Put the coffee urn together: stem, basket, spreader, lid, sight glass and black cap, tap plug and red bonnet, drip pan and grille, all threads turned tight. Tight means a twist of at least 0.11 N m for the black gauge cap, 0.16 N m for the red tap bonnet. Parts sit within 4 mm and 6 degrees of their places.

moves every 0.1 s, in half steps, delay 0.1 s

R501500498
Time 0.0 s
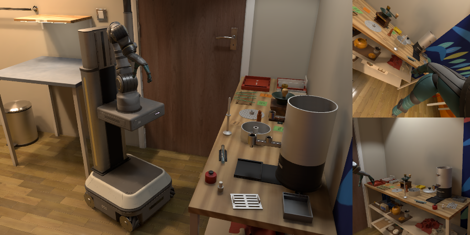C525 R458606581500600500580500439081t513490603i518589604m503590605e416572669

R501498498
R501490498e500490500
R500478500e500478500
R500464500e500464500
R500452500e500452500
R501440498e500444500
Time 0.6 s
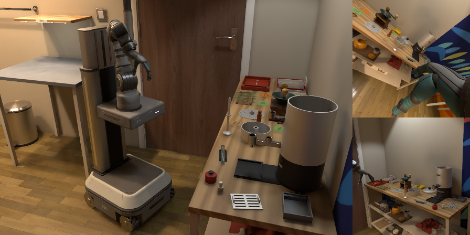C525 R458601581500600500580500439081t513490603i518589604m503590605e416568669

R501430498e501440498
R501430498e501440498
R501434498e501440498
R499438498e500440500
R499440498e500440500
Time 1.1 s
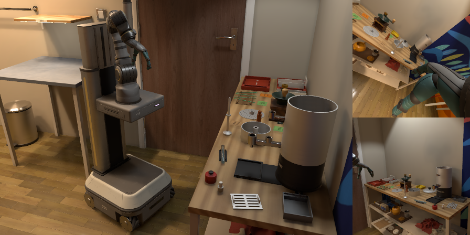C525 R458590581500600500579500439081t513490603i518589604m503590605e416559668

R500442500e500440500
R502440499e500440500
R502442499e500440500
R501440498e500440500
R501440498e500440500
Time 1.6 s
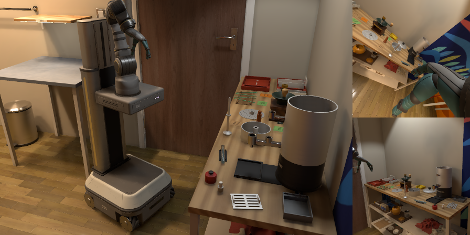C525 R458578581500600500580500439081t513490603i518589604m503590605e416547668

R501442498e500440500
R501442498e500440500
R499442498e500440500
R499440498e500440500
R499440498e500440500
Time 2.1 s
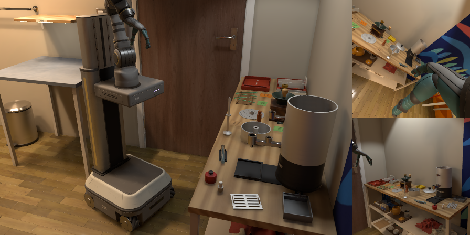C525 R458567581500600500580500439081t513490603i518589604m503590605e416536668

R502442499e500440500
R502442499e500440500
R502442499e500440500
R501442498e500440500
R501448498e498440501
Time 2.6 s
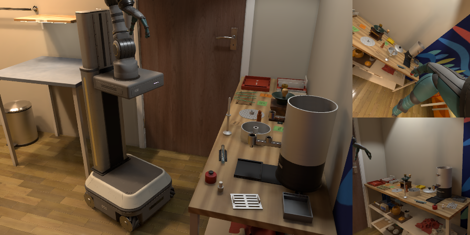C525 R458556581500600500580500439081t513490603i518589604m503590605e416525668

R501458498e498446501
R499470498e498462501
hold
hold
hold
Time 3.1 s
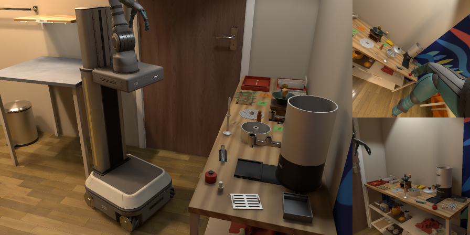C525 R458549581500600500579500439081t513490603i518589604m503590605e416516669

hold
hold
hold
hold
R501500498i501500500m501500500
Ri502500500
Rm502500500
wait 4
B501499500
B504496502
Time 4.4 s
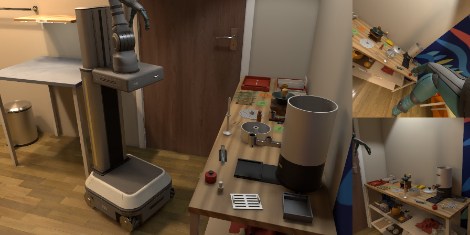C525 R458549581500600500580500439081t513490603i520589604m506590605e416515669

B510491505
B517485509
B524479512
B530474514
B535469517
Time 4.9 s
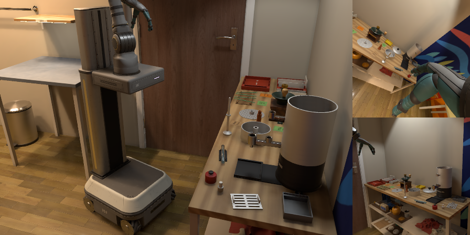C525 R463549570500600500581500442081t513490603i520589604m506590605e418515656

B540465520
B545462522
B549459524
B552455525
B554453527
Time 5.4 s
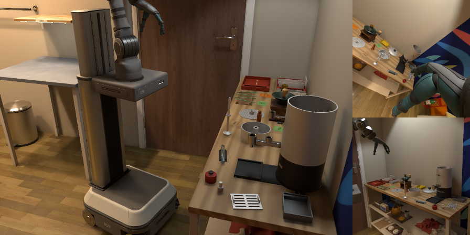C525 R478549544500600500586500449081t513490603i520589604m506590605e426515627

B556452527
B557451528
B558451528
B557451528
B556452527
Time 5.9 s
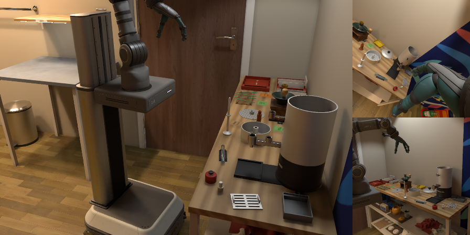C525 R496549516500600500590500456081t513490603i520589604m506590605e436515598

B553454526
B551457525
B547460523
B543463521
B538467519
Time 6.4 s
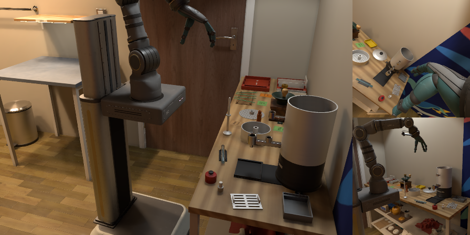C525 R518549488500600500594500465081t513490603i520589604m506590605e452515561

B532472516
B526477513
B521482510
B515487507
B508493504
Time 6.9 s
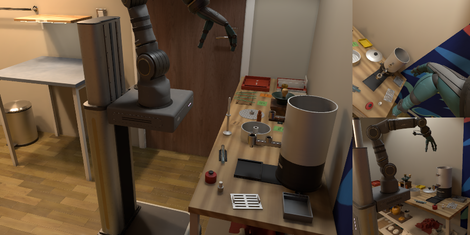C525 R530549476500600500595500469081t513490603i520589604m506590605e461515546

hold
hold
hold
hold
hold
R518510497t500505501i500492501m500494500
